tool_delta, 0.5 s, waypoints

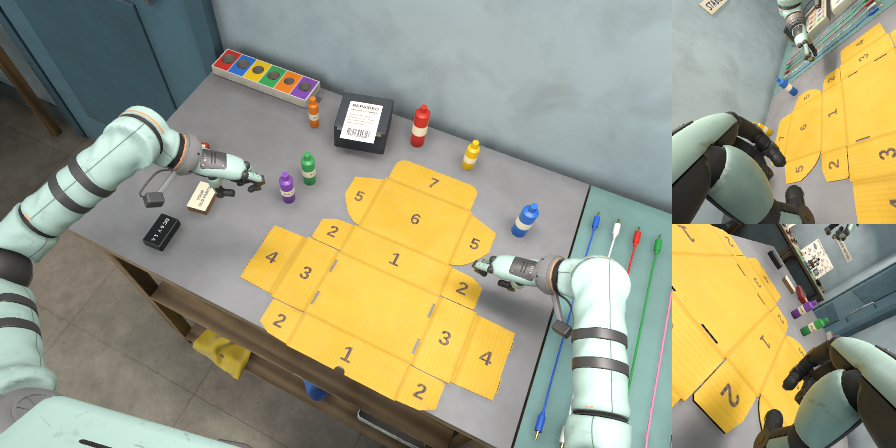R 278 826 376, -10 96 25, -87 -21 44, 13, tips 14 22 91, 14 57 91, 5 37 63. L -168 696 481, 15 98 8, -98 16 -11, 13, tips 14 -22 91, 15 -56 91, 5 -37 63. Base. Camera 903, -1 86 51, 100 1 0

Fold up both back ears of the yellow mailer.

R506493529500499500495t501503498i501493498m500500498 L484404577512500557495t500496498i501506498m500500499 B500500500
